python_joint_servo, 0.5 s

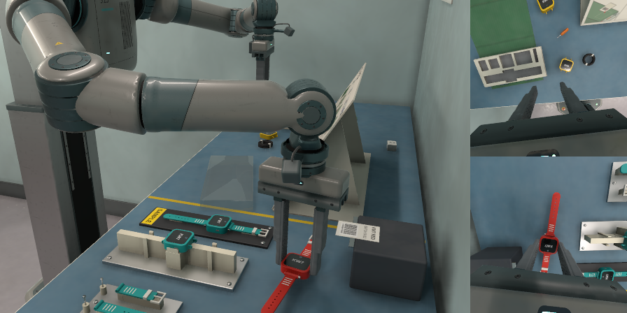R joints 68 49 -68 65 -105 89 -63, 696 -492 48, 0 0 -100, -97 23 0, 47. L joints 63 58 -61 128 82 -103 65, 470 301 135, -1 0 -100, -1 -100 0, 60. Torso joints 691. Base. Camera 753 -1089 472, -24 89 -38, 97 26 -1
right.servo_j([1.188, 0.851, -1.178, 1.141, -1.839, 1.552, -1.091])
right.gripper.move(0.047)
left.servo_j([1.094, 1.010, -1.063, 2.232, 1.433, -1.796, 1.135])
left.gripper.move(0.060)
torso.move(0.691)
base.move(0.000, 0.000, 0.000)

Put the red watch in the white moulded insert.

right.servo_j([1.211, 0.914, -1.160, 1.324, -1.812, 1.631, -0.932])
right.gripper.move(0.042)
left.servo_j([1.094, 1.011, -1.063, 2.234, 1.433, -1.796, 1.136])
